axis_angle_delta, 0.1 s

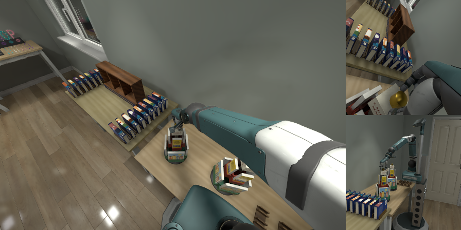R 291 412 376, 0 0 -100, 52 86 0, 25, tips 15 19 124, 15 75 125, 6 44 74. Base. Head 37 50. Camera 1 219 874, 51 39 -77, 60 -80 0

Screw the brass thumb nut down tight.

position: 0.0 0.0 0.0; rotation: 0.35 0.68 0.64 0.1; gripper: 2.8; thumb: 0.0 -0.2 0.0; index: 0.0 0.2 0.0; middle: 0.0 0.0 0.0
base: 0.0 0.0 0.0
head: -0.1 0.0
